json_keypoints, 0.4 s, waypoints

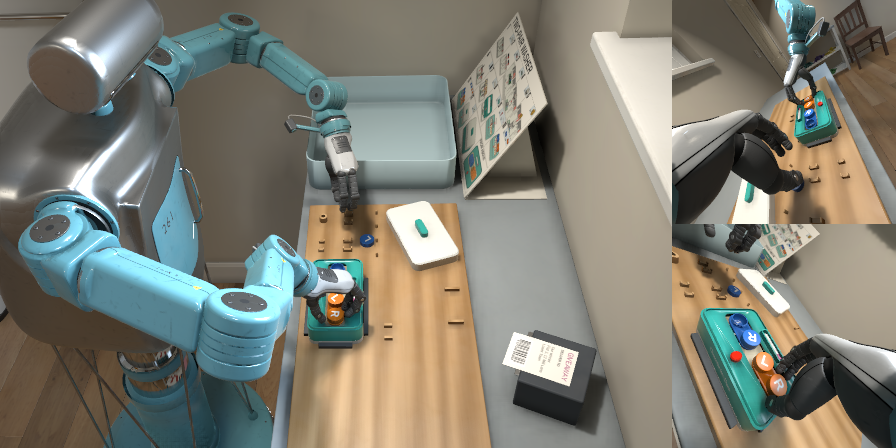R 420 -74 81, 0 0 -100, 91 42 0, 35, tips 15 22 124, 24 72 125, 6 72 125. L 426 187 129, 0 -25 -97, -43 88 -22, 33, tips 15 -23 125, 24 -71 125, 6 -71 125. Base. Camera 513 -891 1067, -7 73 -68, 100 5 -5
{"right": {"points": [420.8, -74.0, 200.6, 395.6, -85.9, 80.7, 445.3, -63.1, 80.4], "thumb": [14.9, 22.2, 123.9], "index": [23.7, 71.7, 125.3], "middle": [6.0, 71.9, 124.8]}, "left": {"points": [426.3, 216.8, 245.8, 414.8, 210.6, 123.6, 437.3, 164.2, 135.3], "thumb": [15.2, -23.0, 124.5], "index": [23.6, -70.6, 125.4], "middle": [6.4, -71.1, 125.3]}, "base": [0.0, 0.0, 0.000]}

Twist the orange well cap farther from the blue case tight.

{"right": {"points": [420.9, -74.7, 201.3, 402.0, -87.2, 81.2, 440.6, -61.4, 81.4], "thumb": [14.3, 23.2, 123.9], "index": [23.8, 67.0, 125.4], "middle": [6.0, 64.7, 124.8]}, "left": {"points": [426.9, 216.7, 246.4, 415.3, 210.8, 124.2, 437.5, 163.9, 135.9], "thumb": [15.3, -22.6, 124.6], "index": [23.9, -69.9, 124.9], "middle": [6.6, -71.2, 124.8]}, "base": [0.0, 0.1, 0.000]}
